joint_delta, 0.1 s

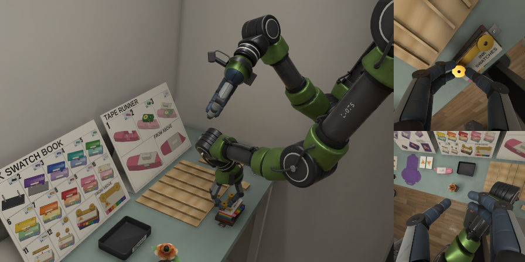R joints -37 18 120 40 -93 122, 459 160 1270, 31 31 -90, 29 -93 -22, 31, tips 0 -24 145, 12 24 147, -12 23 147. L joints -23 15 62 33 -99 56, 445 0 882, 1 0 -100, -83 -56 0, 15, tips 0 18 145, 12 -14 146, -12 -14 146. Torso joints 829. Base. Camera 118 996 1675, 37 -81 -46, -89 -46 9

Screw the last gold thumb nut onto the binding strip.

R501500500501500500501t500500500i500500500m500499500 L465555418361397240485t500490497i500509497m500507497 B500500500
